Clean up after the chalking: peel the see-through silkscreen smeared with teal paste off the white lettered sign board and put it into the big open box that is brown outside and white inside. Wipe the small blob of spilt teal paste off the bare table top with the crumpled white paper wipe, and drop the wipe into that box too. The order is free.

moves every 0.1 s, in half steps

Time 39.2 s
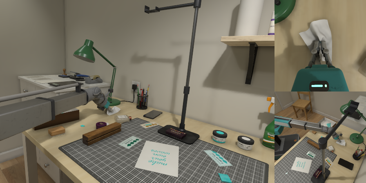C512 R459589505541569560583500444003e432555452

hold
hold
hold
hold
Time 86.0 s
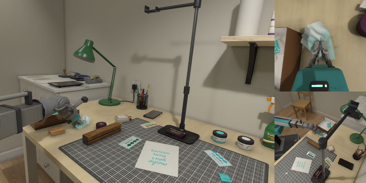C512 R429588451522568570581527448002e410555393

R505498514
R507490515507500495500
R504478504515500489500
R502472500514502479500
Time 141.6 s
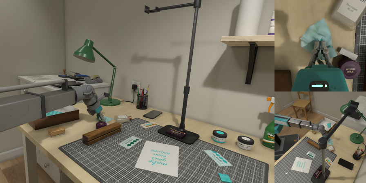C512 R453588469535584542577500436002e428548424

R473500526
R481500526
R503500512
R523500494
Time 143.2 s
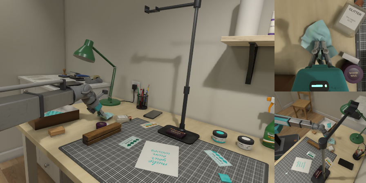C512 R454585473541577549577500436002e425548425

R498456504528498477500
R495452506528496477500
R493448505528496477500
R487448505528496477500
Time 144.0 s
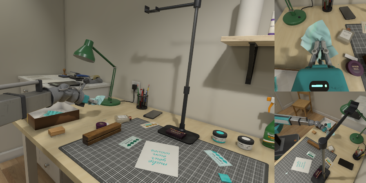C512 R439566472556537574580500440002e408548412

R405492483504498496500
R405496481502498498500
R405498481
R411498482502498500500
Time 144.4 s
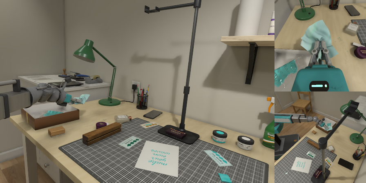C512 R418565468555535575581500441002e390548407

R447498489
R482500496
hold
hold
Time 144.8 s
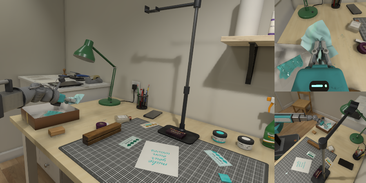C512 R413565467555535576581500441002e384548405

R496500500
R461500492500498500500
R427498485
R433498486
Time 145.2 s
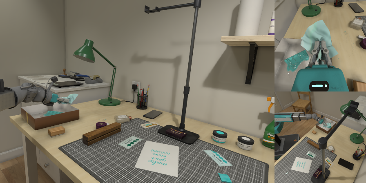C512 R403565465554535576581500442002e377548403

R459500492
R482500498500498500500
R494498499
R500500500500500500500
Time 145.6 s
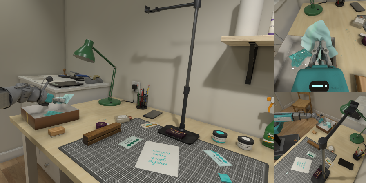C512 R399565464554535577582500442002e373548402

R500500500
hold
hold
hold
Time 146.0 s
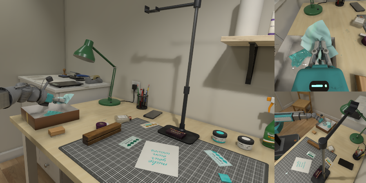C512 R399565464554535576582500442002e373548402

hold
hold
hold
hold
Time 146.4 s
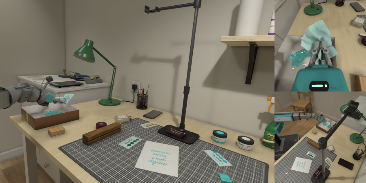C512 R399565464554535576582500442002e373548402

R481502506498498500500
R463506513496496502500
R444514519493494505500
R436524522487492509500
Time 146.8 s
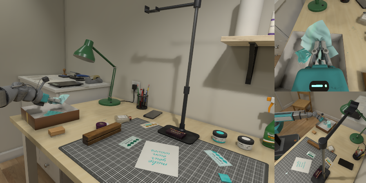C512 R390567467551539577584500445002e368548404

R450538517479494514500
R477548508472498517500
R492552501470498519500
R496550498470498519500
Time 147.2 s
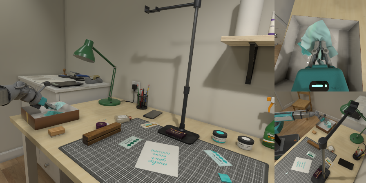C512 R385577469543560568585500447002e365548410

R498536498478500516500
R500522500487500509500
R500510500494500503500
hold
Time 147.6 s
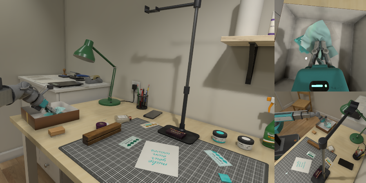C512 R385581469539568562585500447002e367548413

R500500498498500502500
hold
hold
R500500500500500500538
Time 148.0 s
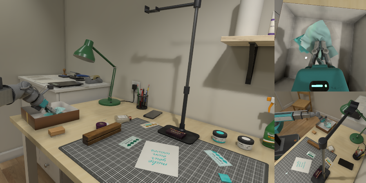C512 R385581469538569561585500447002e367548414

hold
hold
hold
hold
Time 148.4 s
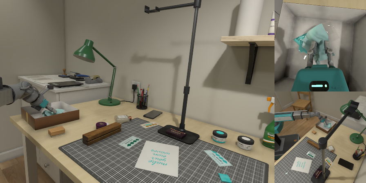C512 R385581469538569561585500447025e367548414

hold
hold
hold
R500498500502500500504
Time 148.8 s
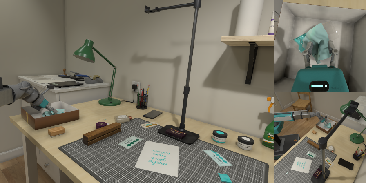C512 R385581469538569562585500447040e367548414

R502494500504500496500
R502486500509500493510
R500476502515500489500
R500466502521500486509
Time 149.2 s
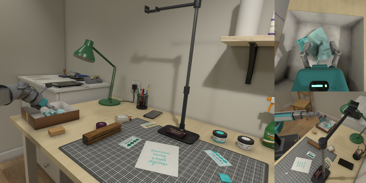C512 R385577469542561567585499447051e366548412

R500458500526500484500
R500454500528500484508
R500458500526500484500
R500464500519500488500
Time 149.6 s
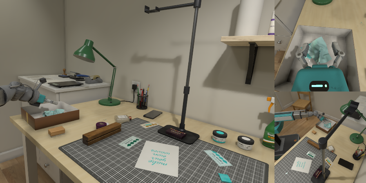C512 R385569469548542577585500447061e363548407

R500476500513500491500
R500488502
hold
hold
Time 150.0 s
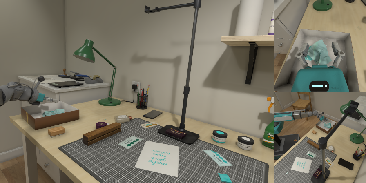C512 R385566469549538578585500447061e363548406

R500498496
R499496484502500500500
R499494468502500498503
R497490449504500496500
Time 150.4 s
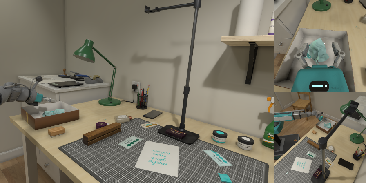C512 R385566464550536579585499447063e362548402

R494488435506500497505
R495488429506500497500
R495488429504500496503
R494488431504500496500
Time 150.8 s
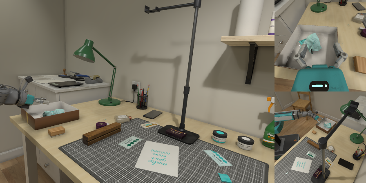C512 R384563449550531580585499447069e361548387

R494488433506500497500
R495492451
R497494470504500498500
R501498488
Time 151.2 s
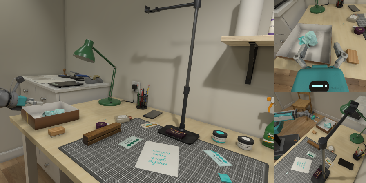C512 R383561439551528581585500447069e360548375

hold
hold
R500500500
hold
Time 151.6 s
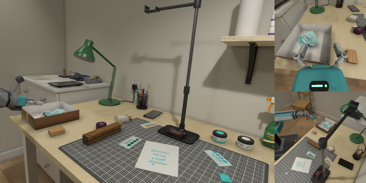C512 R383561439551528581585500447069e360548375

hold
hold
hold
hold
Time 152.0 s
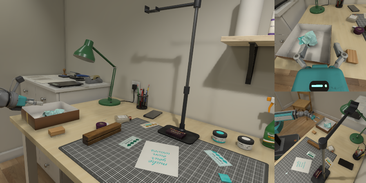C512 R383561439551528581585500447069e360548375

hold
hold
hold
hold
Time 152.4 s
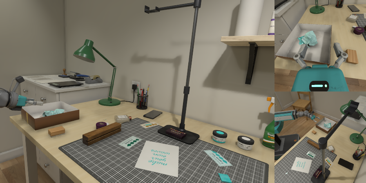C512 R383561439551528581585500447069e360548375

hold
hold
hold
hold
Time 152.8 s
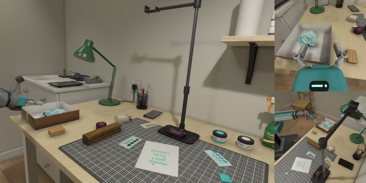C512 R383561439551528581585500447069e360548375

done
